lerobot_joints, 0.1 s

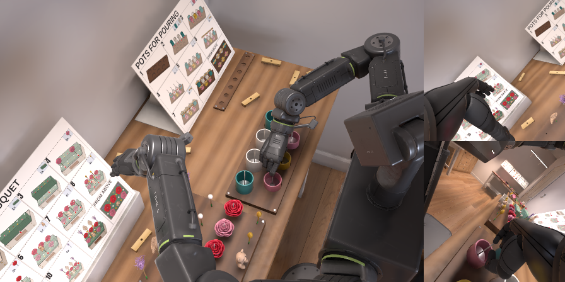R joints 60 82 -76 136 109 -47 -50, 314 -172 877, 0 15 -99, 1 99 15, 7, tips 14 26 91, 14 55 95, 5 36 62, -8 34 55, -18 33 50. L joints 139 35 -120 100 100 -61 52, 541 118 1132, 0 0 -100, -99 17 0, 81, tips 13 10 103, 18 -89 104, 3 -90 105, -11 -90 102, -24 -88 86. Torso joints 657. Base. Camera 148 532 1993, 27 -53 -81, -91 -41 -4
{"right_j1.pos": 59.9, "right_j2.pos": 82.0, "right_j3.pos": -76.4, "right_j4.pos": 136.0, "right_j5.pos": 109.1, "right_j6.pos": -47.3, "right_j7.pos": -50.5, "right_grip.pos": 9, "right_thumb_x.pos": 14.0, "right_thumb_y.pos": 26.3, "right_thumb_z.pos": 90.8, "right_index_x.pos": 14.0, "right_index_y.pos": 55.1, "right_index_z.pos": 95.3, "right_middle_x.pos": 5.3, "right_middle_y.pos": 36.5, "right_middle_z.pos": 62.4, "right_ring_x.pos": -8.0, "right_ring_y.pos": 34.0, "right_ring_z.pos": 55.0, "right_little_x.pos": -17.6, "right_little_y.pos": 33.0, "right_little_z.pos": 49.6, "left_j1.pos": 139.3, "left_j2.pos": 35.4, "left_j3.pos": -119.9, "left_j4.pos": 100.4, "left_j5.pos": 100.0, "left_j6.pos": -61.2, "left_j7.pos": 51.5, "left_grip.pos": 100, "left_thumb_x.pos": 12.7, "left_thumb_y.pos": 10.3, "left_thumb_z.pos": 103.3, "left_index_x.pos": 17.7, "left_index_y.pos": -89.1, "left_index_z.pos": 104.2, "left_middle_x.pos": 3.3, "left_middle_y.pos": -89.6, "left_middle_z.pos": 105.2, "left_ring_x.pos": -10.5, "left_ring_y.pos": -90.1, "left_ring_z.pos": 102.1, "left_little_x.pos": -23.7, "left_little_y.pos": -87.9, "left_little_z.pos": 85.7, "t1.pos": 656.6, "forward.pos": 0.0, "left.pos": 0.0, "turn_left.pos": 0.0}

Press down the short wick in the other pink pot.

{"right_j1.pos": 61.2, "right_j2.pos": 82.8, "right_j3.pos": -75.0, "right_j4.pos": 137.0, "right_j5.pos": 110.3, "right_j6.pos": -48.9, "right_j7.pos": -49.2, "right_grip.pos": 13, "right_thumb_x.pos": 14.1, "right_thumb_y.pos": 25.7, "right_thumb_z.pos": 90.8, "right_index_x.pos": 12.6, "right_index_y.pos": 61.7, "right_index_z.pos": 98.4, "right_middle_x.pos": 5.0, "right_middle_y.pos": 36.7, "right_middle_z.pos": 61.7, "right_ring_x.pos": -8.0, "right_ring_y.pos": 34.0, "right_ring_z.pos": 55.1, "right_little_x.pos": -17.6, "right_little_y.pos": 33.0, "right_little_z.pos": 48.9, "left_j1.pos": 139.5, "left_j2.pos": 35.5, "left_j3.pos": -119.9, "left_j4.pos": 100.7, "left_j5.pos": 100.0, "left_j6.pos": -61.3, "left_j7.pos": 51.6, "left_grip.pos": 100, "left_thumb_x.pos": 12.7, "left_thumb_y.pos": 10.3, "left_thumb_z.pos": 103.3, "left_index_x.pos": 17.7, "left_index_y.pos": -89.1, "left_index_z.pos": 104.2, "left_middle_x.pos": 3.3, "left_middle_y.pos": -89.6, "left_middle_z.pos": 105.2, "left_ring_x.pos": -10.5, "left_ring_y.pos": -90.1, "left_ring_z.pos": 102.1, "left_little_x.pos": -23.7, "left_little_y.pos": -87.9, "left_little_z.pos": 85.7, "t1.pos": 656.7, "forward.pos": 0.0, "left.pos": 0.0, "turn_left.pos": 0.0}
